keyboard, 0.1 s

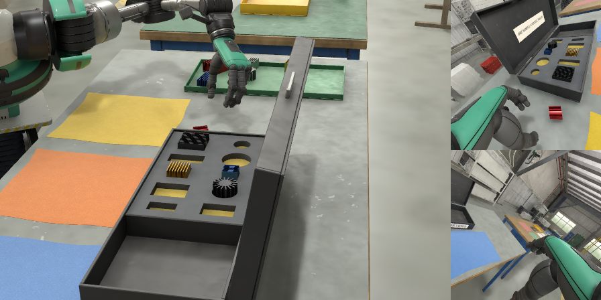R -651 404 1146, 17 90 -39, 35 -43 -83, 96, tips 15 -12 123, 21 106 124, 4 106 125, -13 107 122, -28 104 102. L -18 635 1531, -24 95 -20, -65 -1 76, 50, tips 15 -14 124, 24 -79 126, 6 -79 125, -10 -40 66, -21 -39 60. Base. Camera 719, -1 45 89, 100 1 0

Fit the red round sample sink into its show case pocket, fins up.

L> d2 f1 s2 k1 e2 j2
